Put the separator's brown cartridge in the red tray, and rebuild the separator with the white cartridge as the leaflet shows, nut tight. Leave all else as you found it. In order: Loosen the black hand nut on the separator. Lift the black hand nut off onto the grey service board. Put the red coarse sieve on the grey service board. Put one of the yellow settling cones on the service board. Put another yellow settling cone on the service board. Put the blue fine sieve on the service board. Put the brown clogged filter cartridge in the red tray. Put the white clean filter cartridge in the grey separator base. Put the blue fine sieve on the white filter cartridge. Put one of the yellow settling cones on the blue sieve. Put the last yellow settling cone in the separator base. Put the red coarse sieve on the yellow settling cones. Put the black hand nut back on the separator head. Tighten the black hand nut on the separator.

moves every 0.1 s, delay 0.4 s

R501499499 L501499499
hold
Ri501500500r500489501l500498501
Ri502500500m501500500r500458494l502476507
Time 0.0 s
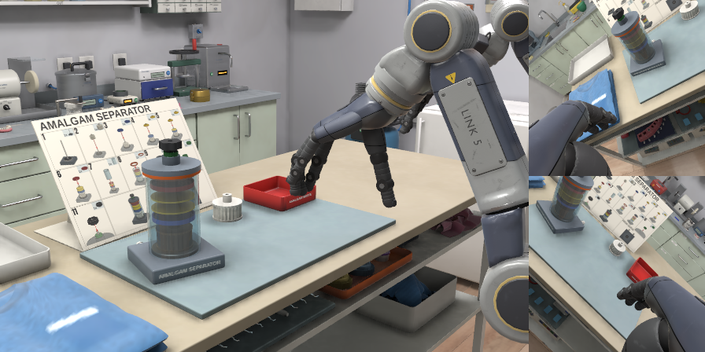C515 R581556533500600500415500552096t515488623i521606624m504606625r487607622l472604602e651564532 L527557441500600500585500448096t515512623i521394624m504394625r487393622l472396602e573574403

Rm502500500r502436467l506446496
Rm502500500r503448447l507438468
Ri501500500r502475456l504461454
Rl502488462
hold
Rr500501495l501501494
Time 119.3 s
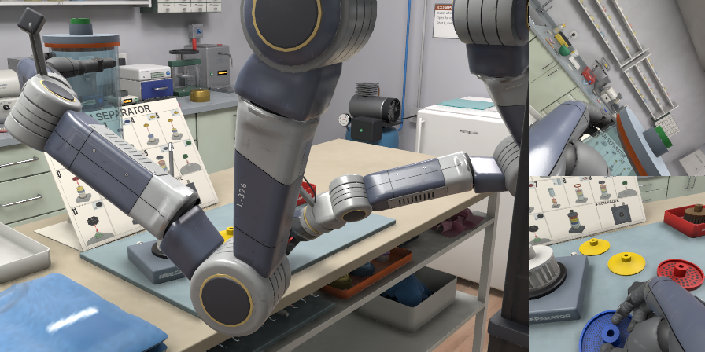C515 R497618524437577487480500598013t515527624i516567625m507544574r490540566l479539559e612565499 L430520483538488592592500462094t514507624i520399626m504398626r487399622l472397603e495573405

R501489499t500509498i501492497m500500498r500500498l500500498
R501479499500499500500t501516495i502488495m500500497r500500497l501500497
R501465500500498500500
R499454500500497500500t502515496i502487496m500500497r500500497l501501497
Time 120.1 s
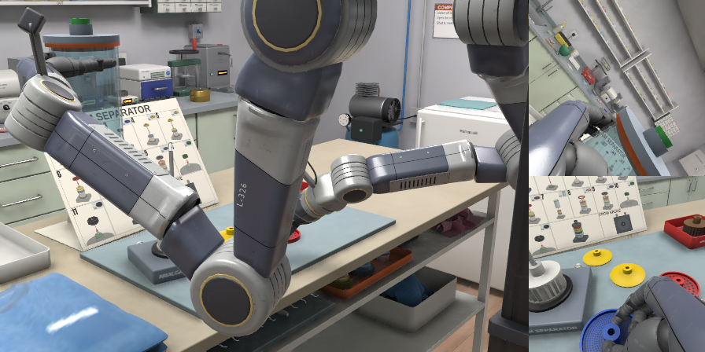C515 R497609524437577486479500598006t515531624i515561625m507544571r490540563l479539557e613562502 L430520483538488592592500462094t514507624i520399626m504398626r487399622l472397603e495573405

R481450503500497501500i502486495m500500497r500501497l500501498e473491527
R481450502500497500500e469486530
R481449502500496500500m500500497l500501498e468481532
R479451503501496501500t501514496r499501499e467476532
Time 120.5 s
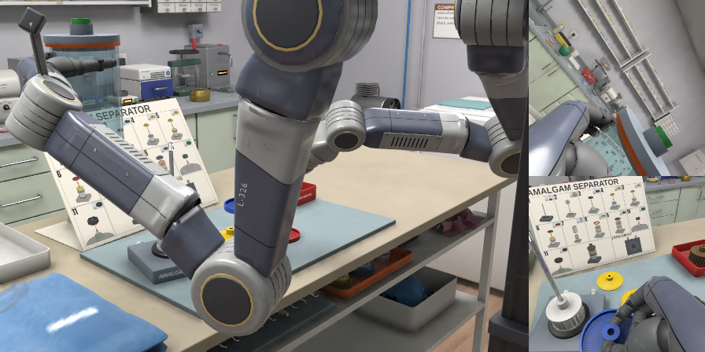C515 R492587524438577483473500596006t515531624i515561625m507544568r490540560l479539554e609559512 L430520483538488592592500462094t514507624i520399626m504398626r487399622l472397603e495573405

R471459504501496501500e462474529
R463469505500496501500m500501498l500501499e458475523
R457484506500497501500r500501499e460480515
R457496506500497501500
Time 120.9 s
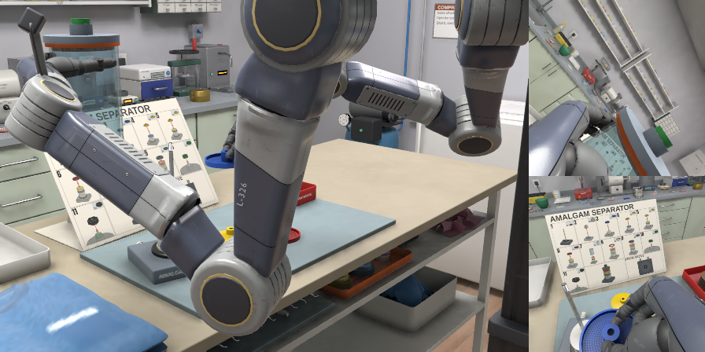C515 R483562526440577479467501594006t515531624i515561625m507544565r490541557l479541552e596552525 L430520483538488592592500462094t514507624i520399626m504398626r487399622l472397603e495573405

R467502505
R479502503500499501500
R491501502
hold
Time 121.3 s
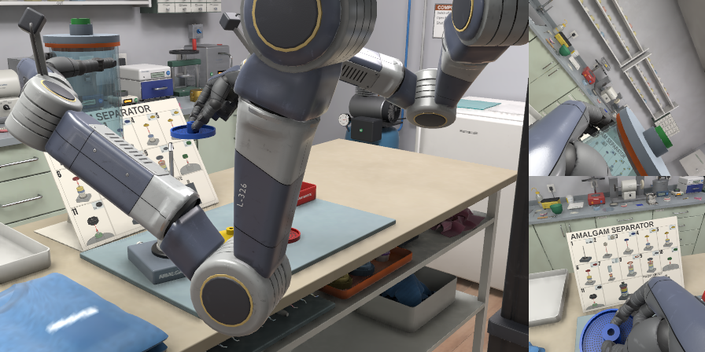C515 R465552528441577475462500593007t515531624i515561625m507545562r490542556l478542551e579542535 L430520483538488592592500462094t514507624i520399626m504398626r487399622l472397603e495573405

R502499500501500500500
hold
R501501499500500500500
R501505499499500500500
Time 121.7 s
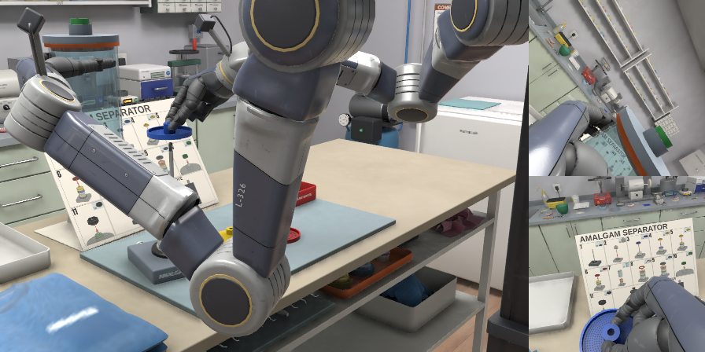C515 R457553530441576474460501592007t515531624i515561625m507545562r490542556l478542551e571540536 L430520483538488592592500462094t514507624i520399626m504398626r487399622l472397603e495573405

R502508499498500500500
R502508499
R502507499
R501507499e500500500
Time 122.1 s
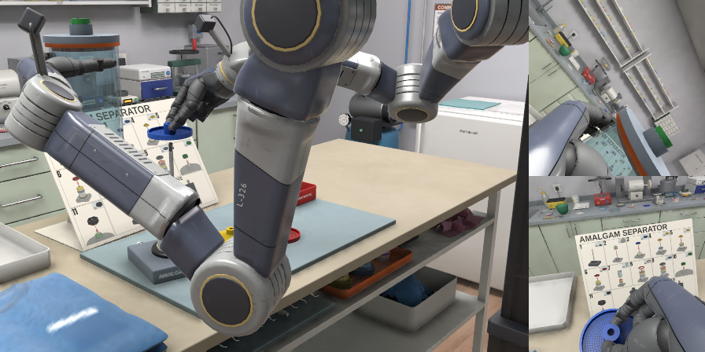C515 R457553530441577474460500592007t515531624i515561625m507545562r490542556l478542551e571540536 L430520483538488592592500462094t514507624i520399626m504398626r487399622l472397603e495573405

R501506499
R501503499500500500500
hold
hold
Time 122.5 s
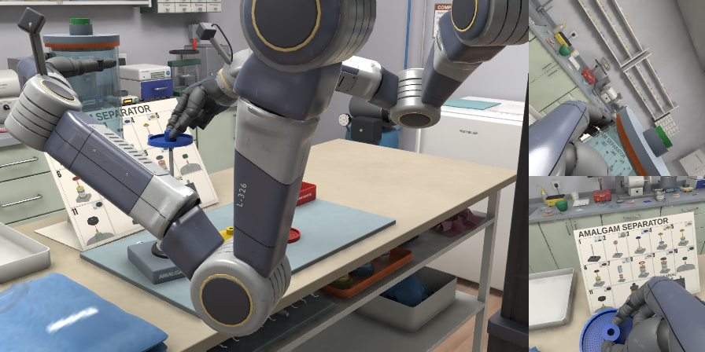C515 R457556530441576473460502592007t515531624i515561625m507545562r490542556l478542551e572542535 L430520483538488592592500462094t514507624i520399626m504398626r487399622l472397603e495573405

Rt503514496i502487496r500501500
R502500500
R502507500
R501516499
R501526499 Lt504462502r501506501
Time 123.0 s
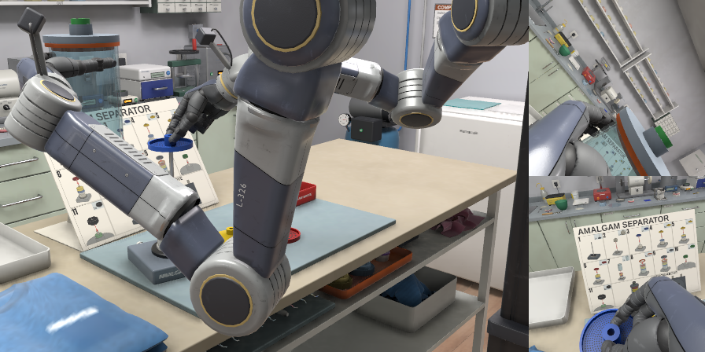C515 R457558529441576473460502592007t515531624i515561625m507545562r490542556l478542551e572542535 L430520483538488592592500462094t514507624i520399626m504398626r487399622l472397603e495573405

R502535499e506514490
R502540499e506514489
R501541499e505515487
R501539499e503514487
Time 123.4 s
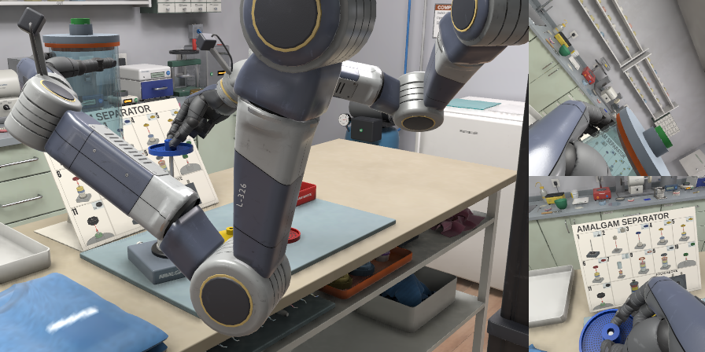C515 R457561530441576473460502592007t516531624i515561625m507545562r490543556l478542551e573544533 L430520483538488592592500462094t514507624i520399626m504398626r487399622l472397603e495573405

R502535499
R502527500 Lt502462502
R501519500
R501513499
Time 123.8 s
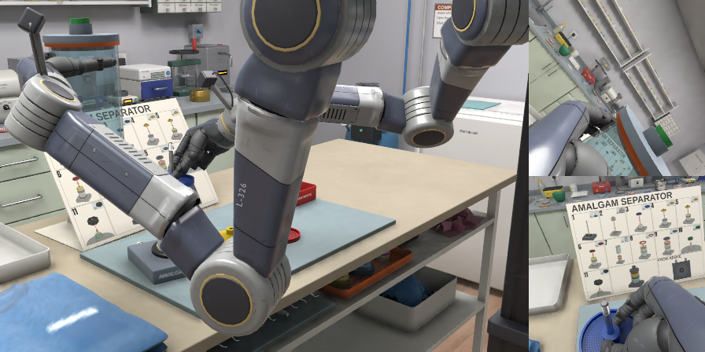C515 R457579530441576473460502592007t516531624i515561625m507545562r490543556l478542551e576550528 L430520483538488592592500462094t516507624i520399626m504398626r487399622l472397603e495573405

R502509499t500514496
R501504499
hold
R501500499 Lt501462502i500518503
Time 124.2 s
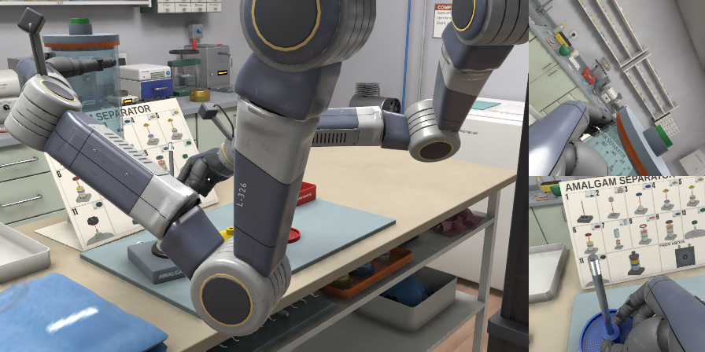C515 R457591530441576473460502592007t516531624i515561625m507545562r490543556l478542551e577555524 L430520483538488592592500462094t515507624i520399626m504398626r487399622l472397603e495572405

hold
hold
hold
Rt501507498i501493498
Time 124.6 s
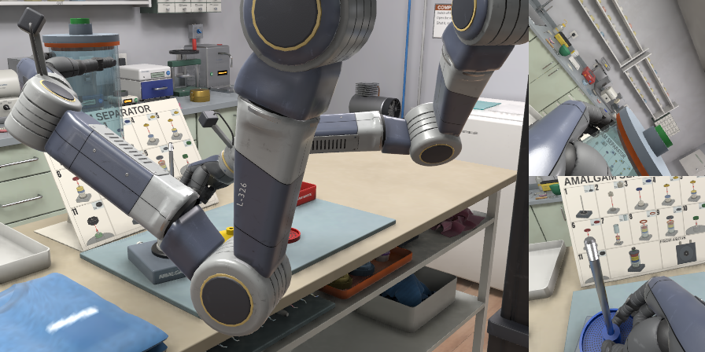C515 R457594530441576473460502592007t515531624i515561625m507545562r490543556l478542551e577556523 L430520483538488592592500462094t515507624i520399626m504398626r487399622l472397603e495572405

Rt499500500i500499500
Rt500498500i500502500
R502498500t500497500i500503500
R505492501t500496500i500504500
R510485503t500493500i500508500m500500502r500499502l500499501e507494508
R523484510500500500500t500491500i500509500m500498507r500500504l501498505e520494508
R533487518m500499508r500498506l500499504e530495505
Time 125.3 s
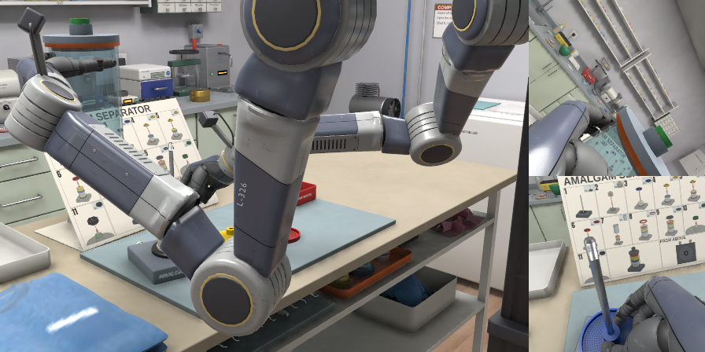C515 R457594530441576473460502592008t515530624i515562626m507545562r490543556l478542551e577556522 L430520483538488592592500462094t515507624i520399626m504398626r487398622l472397603e495572405

R527496529500502500500i500504500m499499507r500499503l501498504e523494505
R513504540500504500500m499500505r500497504l500499504e508492508
R498511545501506500500m500500504r500498503l501499504e492491510
R489516545501507500500r500499503e481492509
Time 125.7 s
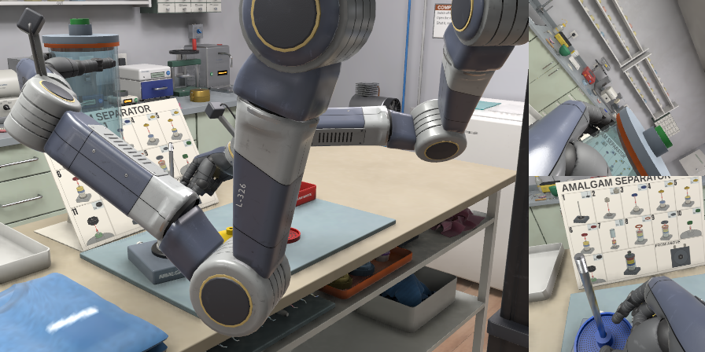C515 R460590531441576473460502592017t515525624i515569626m507545563r490542557l478541551e582555524 L430520483538488592592500462094t515507624i520399626m504398626r487398622l472397603e495573405

R486520542501507500500r500500502e476494506
R487524539501507500500m500500501l500500501e473496503
R489527533501507501500r500501501e472498499
R491528527501507501500
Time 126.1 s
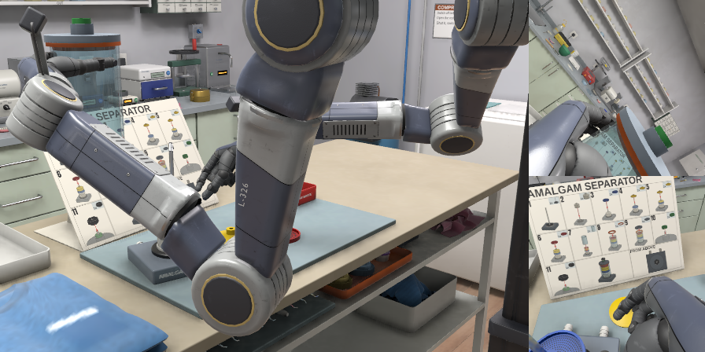C515 R468591548440576477466502594025t515519624i515574626m506543573r490540563l479539558e587552527 L430520483538488592592500462094t515507624i520399626m504398626r487398622l472397603e495573405

R494523519501505500500
R497517510501503500500
R499508504
hold
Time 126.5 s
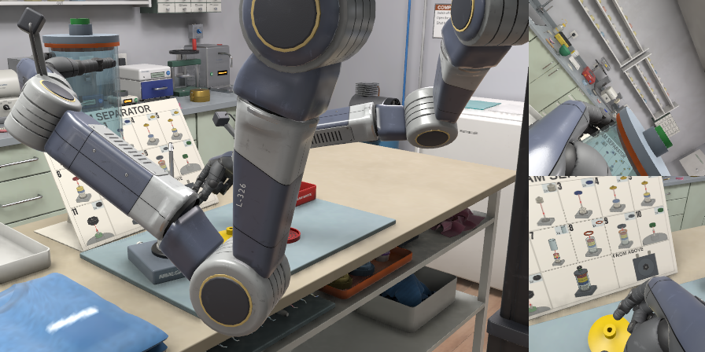C515 R462601566438577483475501597025t515519624i515574626m507543574r490540565l479539559e576550529 L430520483538488592592500462094t515507624i520399626m504398626r487398622l472397603e495573405

hold
hold
R496504498t501505500i500494500
R491509497
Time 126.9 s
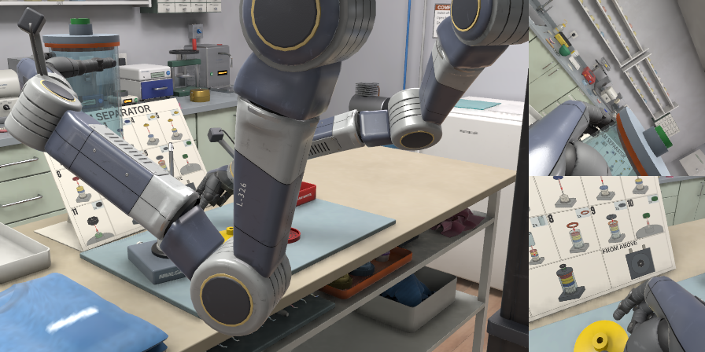C515 R460609572437577487480500598025t515519624i515574626m507543574r490541566l479539560e570550527 L430520483538488592592500462094t515507624i520399626m504398626r487398622l472397603e496573405

R490512497t500505500
R491513497t500504500i500494500
R495512498t500504500i500494500
R499510499t500504500i500494500
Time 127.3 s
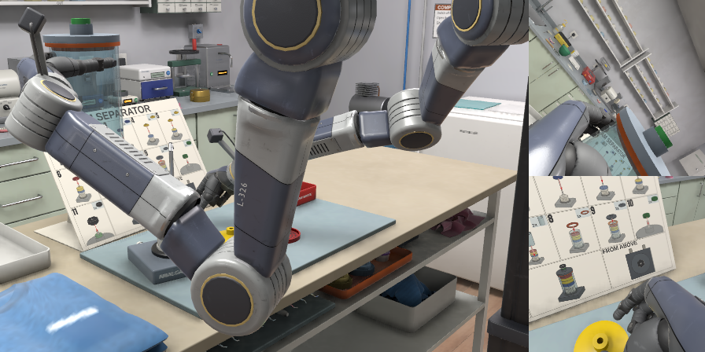C515 R460609572437577487480500598025t515519624i515574626m507543574r490541566l479539560e569550527 L430520483538488592592500462094t515507624i520399626m504398626r487398622l472397603e496573405

R501505499t500504500i500494500
Rt500505500i501494500
Rt500501500i500498500
Rt500506498i501493497m500500499l500500499
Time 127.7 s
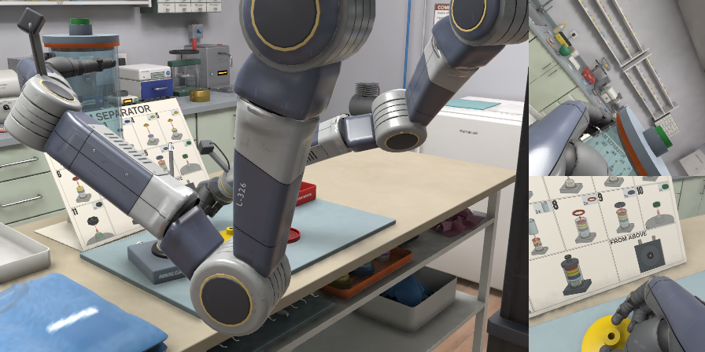C515 R455615571437577487480500598015t515525624i515567626m507543574r490541566l479539560e562550524 L430520483538488592592500462094t515507624i520399626m504398626r487398622l472397603e495573405

Rt501511497i502488496m500500497r500500497l501500497
R501498499t501513496i502487495
R501489499i502488496m500500497r500500497
R501477499t501513497m500500497r500500497l501500497
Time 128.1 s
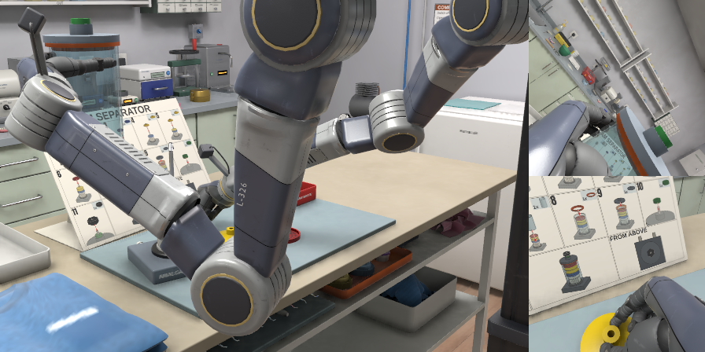C515 R455617571437577487480500598010t515528625i516562626m507543574r490541566l479539560e561551524 L430520483538488592592500462094t515507624i520399626m504398626r487398622l472397603e496573405

R501464499500498500500i502488496m500500497e513488516
R502454497500497500500t501513497i501487496m500500497r500500497e516483520
R502448493500496500500t501514496m500500497r500500497l500500498e516484518
R501447487500496500500t502515496i502486495m500500497e514485515
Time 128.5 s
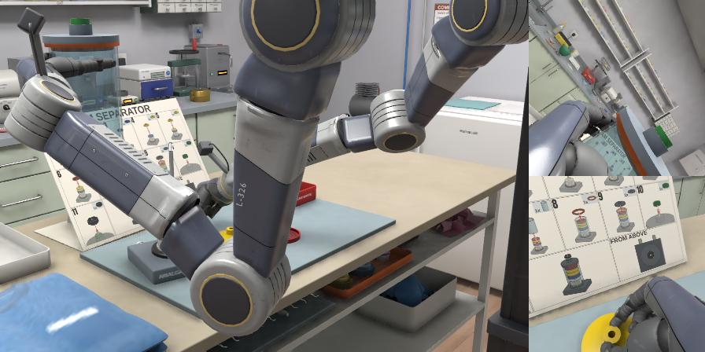C515 R455615571437577487480500598008t515529624i516560625m507544571r490540563l479539557e562551524 L430520483538488592592500462094t515507624i520399626m504398626r487398622l472397603e495573405

R501448482500496500500m500500497r500501497l500501498e512485514
R502448479500496500500t502514496m500500497e509485512
R502449478499496500500e506484511
R501448477499496500500e503482511
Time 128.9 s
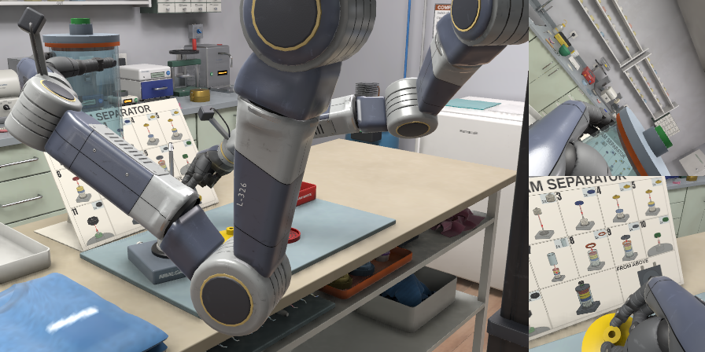C515 R455595569438577485476500597008t515529624i515561626m507544567r491540559l479539554e569546531 L430520483538488592592500462094t515507624i520399626m504398626r487398622l472397603e495573405

R501449477500496500500m500501498r499501499l500501499e500481511
R502450476500496500500e499481511
R502458469500495500500e497485508
R502469460500495500500e495491504
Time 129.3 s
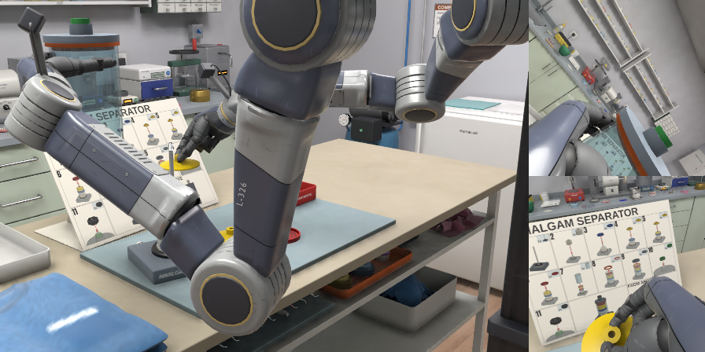C515 R456573561439577481471500596008t515529624i516560625m507544564r491541557l479540552e574540536 L430520483538488592592500462094t515507624i520399626m504398626r487398622l472397603e495572405

R502484454500496500500e494499499
R503497454500496500500e494505496
R502502464e495506496
R502502476e495504497
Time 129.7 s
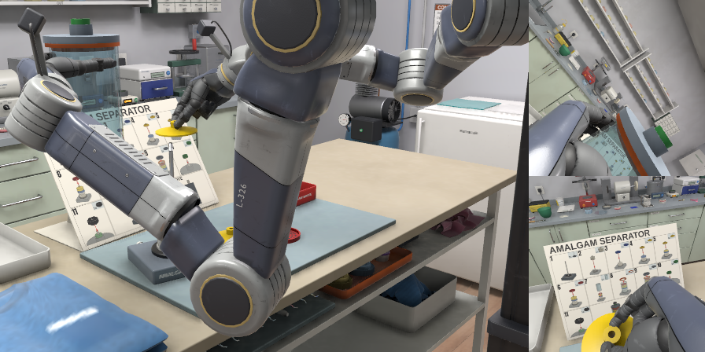C515 R456555551440577478466500594008t515529624i516560625m507545563r490542556l479541551e574532540 L430520483538488592592500462094t515507624i520399626m504398626r487398622l472397603e495573405

R501501487499499500500
R501500496
hold
hold
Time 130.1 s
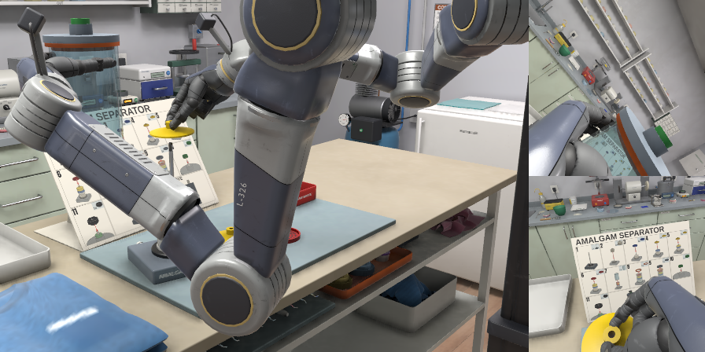C515 R457552531441577475461500592008t515529624i516560625m507545562r490542556l479541551e572533539 L430520483538488592592500462094t515507624i520399626m504398626r487398622l472397603e495572405

hold
R501503500500500501500
R500507500499500501500
R500508500499500501500
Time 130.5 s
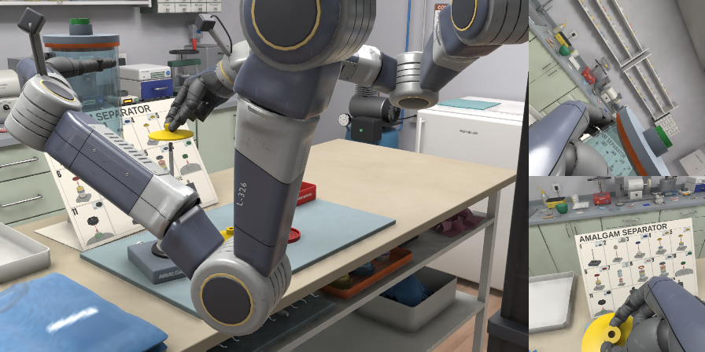C515 R457552530441577474460501592008t515529624i516560625m507545562r490542556l479541551e572534539 L430520483538488592592500462094t515507624i520399626m504398626r487398622l472397603e496572405

R501507499
R502506499t503515496r500501499l500501500
R501505499
R501503499
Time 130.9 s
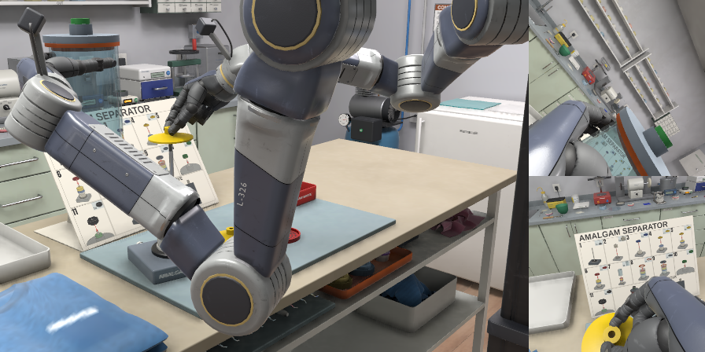C515 R457554530440576473460501592008t515529624i516560625m507545562r490542556l479541551e572535538 L430520483538488592592500462094t515507624i520399626m504398626r487398622l472397603e496572405

R501501499
hold
hold
R501508499 Li501517503r499506501
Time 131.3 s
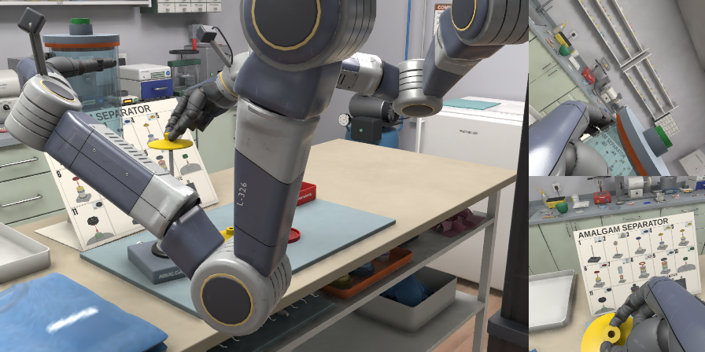C515 R457557530440575473460501592008t516529624i516560625m507545562r490543556l478542551e573537537 L430520483538488592592500462094t515507624i520399626m504398626r487398622l472397603e496572405

R501519499e503508496
R502531499e505513493
R502539499e505517489
R501543499e505519487
R501541499e504517487
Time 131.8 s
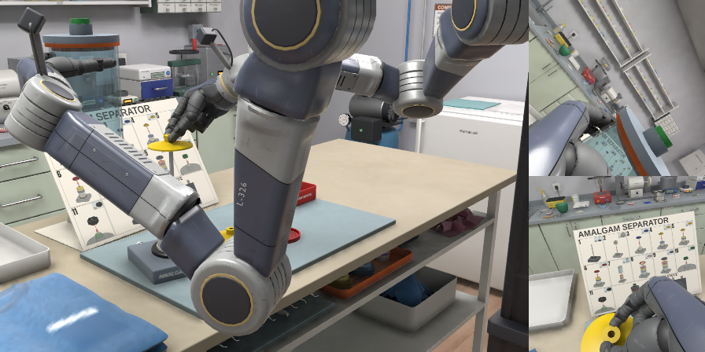C515 R457559530440575473460501592008t516529624i516560625m507545562r490543556l478542551e573538537 L430520483538488592592500462094t515507624i520399626m504398626r487398622l472397603e496572405

R502532499e502513490
R502522500
R501516500
R501511499
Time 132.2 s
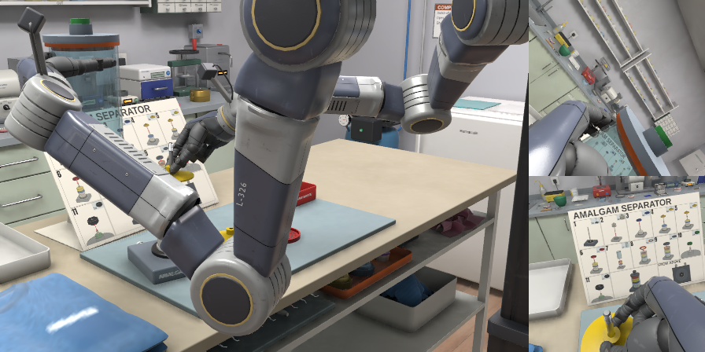C515 R457575530440575473460501592008t516529624i516560625m507545562r490543556l478542551e576545532 L430520483538488592592500462094t515507624i520399626m504398626r487398622l472397603e495572405

R501506499
hold
R502500499
hold
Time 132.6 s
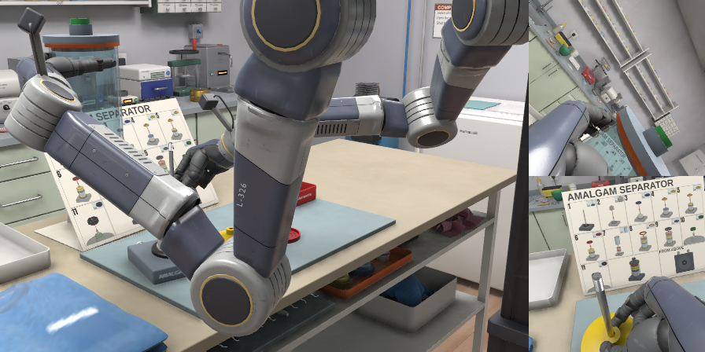C515 R457587530440575473460501592008t516529624i516560625m507545562r490543556l478542551e577550529 L430520483538488592592500462094t515507624i520399626m504398626r487398622l472397603e495573405

Rt501511497i501490497
Rt500504499i500497499
Rt500499500i500501500
Rt500498500i500502500
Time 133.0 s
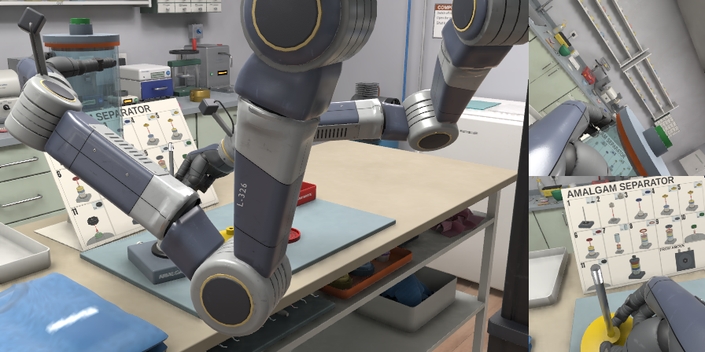C515 R457588530440575473460501592008t516529624i516560625m507545562r490543556l478542551e577551528 L430520483538488592592500462094t515507624i520399626m504398626r487398622l472397603e495573405

R501499500t500497500i500503500
R505492501t500496500i500504500
R511484504t499491500i499513500m500499505r500500503l500498504
R524483510t499494500i499511500m500499506r500499504l500499503e522492508 Li500517503m501513501r501506501
R536488517i499507500m499501507r500498507l501498506e535491507
R539498527500498500500m499500506r500499504l500500503e539488507
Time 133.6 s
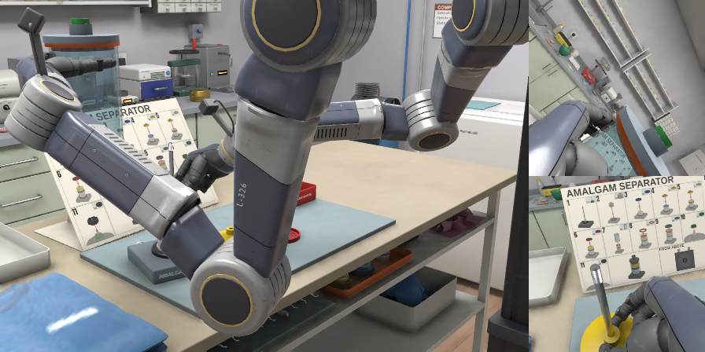C515 R457588530440576473460501592013t516526624i516563625m507545562r490543556l478542551e577551528 L430520483538488592592500462094t515507624i520399626m504398626r487398622l472397603e495573405

R535507534500495500500m500500505r500501504l500500503e534481511
R528516539500493499500m500500502r500500502l500500502e525474515
R522522541500493499500m500500502r500500502e514467519
R519527538500493500500e503461522
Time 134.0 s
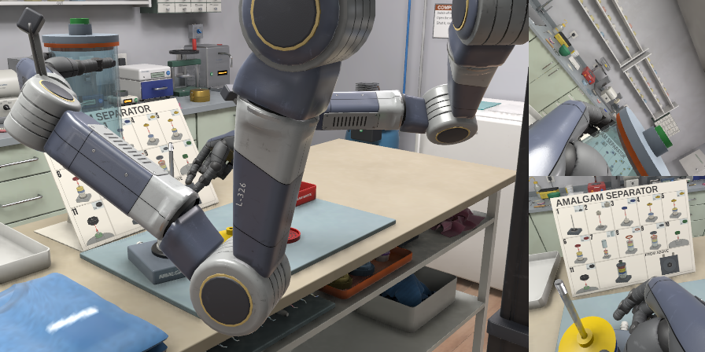C515 R468582536440575473460501592025t515520624i515574626m506544569r490541561l478540556e586548530 L430520483538488592592500462094t515507625i520399625m504398626r487398622l472397603e495572405

R517530533500493500500r500500501l501500501e488452526
R514529525501495500500m500500501r500499501e470445527
R510526521501496500500e454446521
R508523515500496500500r500499501l500499501e451463511
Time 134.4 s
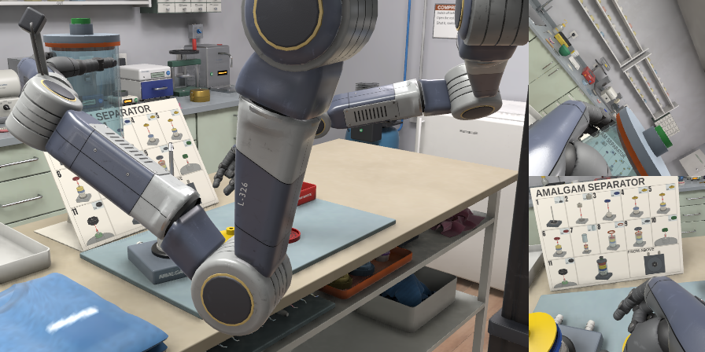C515 R480591553444576468451501587025t515519624i515574626m506544573r490541564l478540558e598538536 L430520483538488592592500462094t515507625i520399625m504398626r487398622l472397603e495572405

R506518512501497500500e465486503
R504515506e480501499
R503509501500499500500e489505499
Re496502499
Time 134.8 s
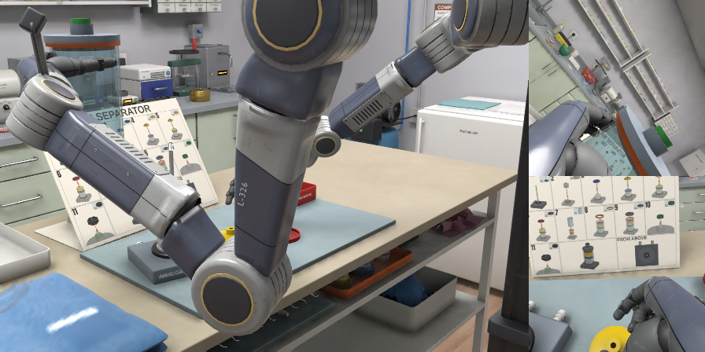C515 R485604564447576464444501583024t515519624i515574626m506544574r490540565l479540559e587516546 L430520484538489592592500462094t515507625i520399625m504398626r487398622l472397603e495573405

hold
hold
hold
hold
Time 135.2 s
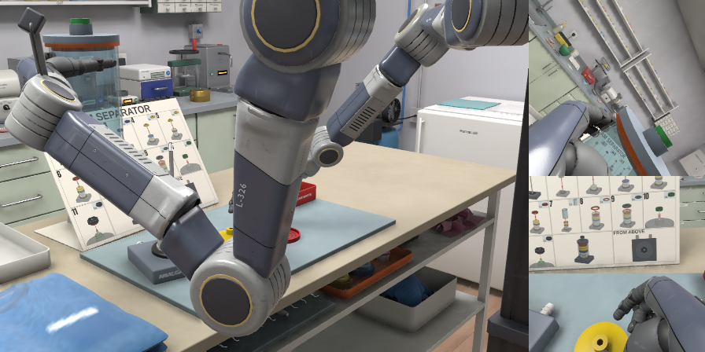C515 R486609567447576462442500581024t515519624i515574626m506544574r490540566l479539560e577513547 L430520483538488592592500462094t515507625i520399625m504398626r487398622l472397603e495573405

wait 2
R497504495t500505500i500494500e498508498
R493509492e499515496
R491513491t500505500i500494500e496520495
R492514493t500504500i500494500e495520494
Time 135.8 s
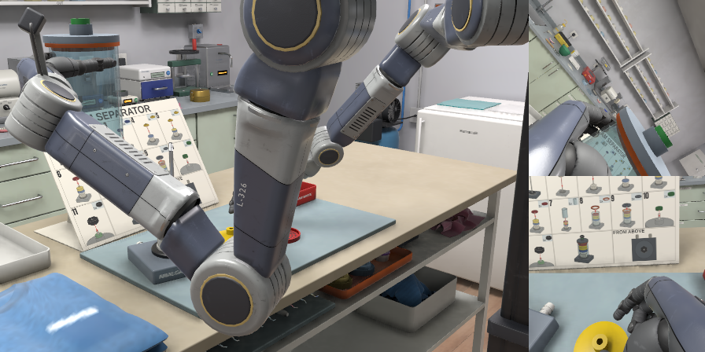C515 R486609567447576463442500582024t515519624i515574626m506544574r490540566l479539560e578514547 L430520483538488592592500462094t515507625i520399625m504398626r487398622l472397603e495573405

R495513495t500504500i500494500e493516495
R499510497t500504500i500494500e494511496
R501506498t499505500i500494500e497506497
R501501499t500505500i501494500
